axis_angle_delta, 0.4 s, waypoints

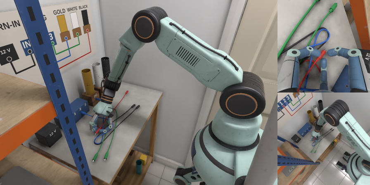R 510 118 11, 5 62 -78, 89 34 32, 21, tips 0 -18 132, 16 9 133, -16 9 132. Base. Camera 92 530 627, 35 -74 -57, -91 -42 0

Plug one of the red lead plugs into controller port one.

position: 0.1 -1.2 -0.6; rotation: 0.06 -0.72 -0.69 0.1; gripper: 2.1; thumb: 0.0 -0.1 0.1; index: 0.0 0.0 0.0; middle: 0.0 0.0 0.0
base: 0.0 0.0 0.0
